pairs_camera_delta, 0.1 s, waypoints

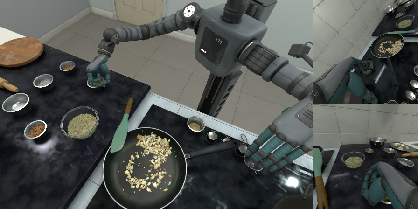R -236 -75 758, 20 92 34, -84 34 -43, 0, tips 18 36 106, 19 53 108, 6 44 67, -10 41 61, -21 40 55. L 260 87 420, -3 59 81, 82 -45 36, 96, tips 15 12 123, 21 -106 124, 4 -106 125, -13 -107 122, -28 -104 102. Camera 628, 3 -59 -80

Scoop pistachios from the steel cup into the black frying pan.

R: position x=-5 y=+5 z=+14 rotation rx=+7.4 ry=-5.1 rz=+4.0 grip=+1 thumb thumb_x=+0 thumb_y=+3 thumb_z=-1 index index_x=+0 index_y=-2 index_z=-2 middle middle_x=+0 middle_y=+0 middle_z=+0 ring ring_x=+0 ring_y=-1 ring_z=+1 little little_x=+1 little_y=-1 little_z=+0 | L: position x=+0 y=+0 z=+0 rotation rx=-0.1 ry=+0.0 rz=+0.0
